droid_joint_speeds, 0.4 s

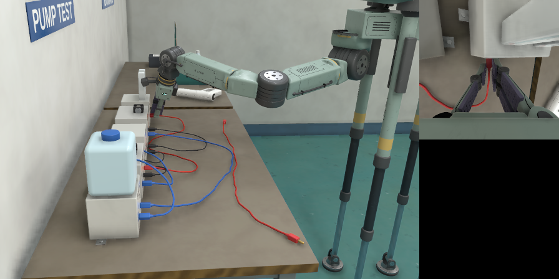R joints -42 81 77 76 95 75 -42, 906 -21 50, 29 -33 -90, 13 -92 38, 11. Torso joints 569. Base. Camera 668 1424 512, 2 -93 -36, -100 -3 2

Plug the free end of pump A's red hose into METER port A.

[0.01, 0.01, 0.00, -0.02, -0.01, 0.02, 0.00, 0.83, 0.000, 0.000, 0.000, 0.000]
